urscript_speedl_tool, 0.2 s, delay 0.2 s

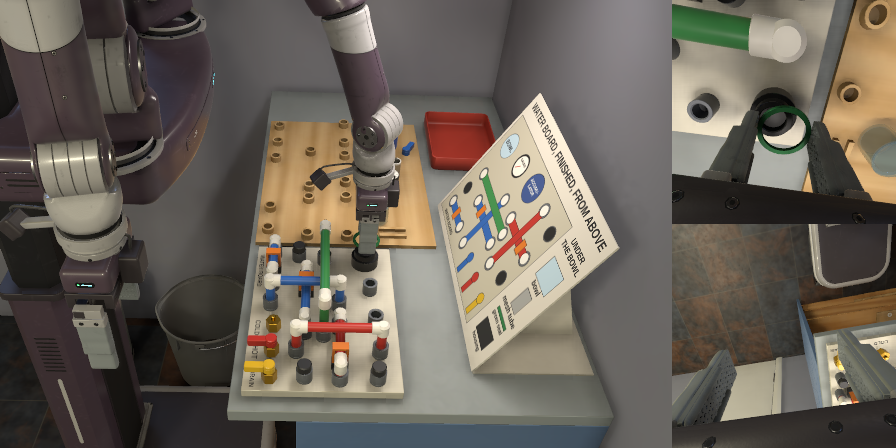R -232 581 522, 0 100 0, -1 0 100, 94. L 82 756 894, -1 100 1, 2 -1 100, 47. Base. Camera 828, 2 63 77, 100 -4 0

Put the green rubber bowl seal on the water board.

speedl(in_tool([0.000, 0.002, -0.001, 0.00, 0.00, 0.00]), a=5) # right
rq_move(0) # right
speedl(in_tool([0.001, -0.002, 0.002, 0.00, 0.00, 0.00]), a=5) # left
rq_move(156) # left
set_base([0.000, 0.000, 0.00])
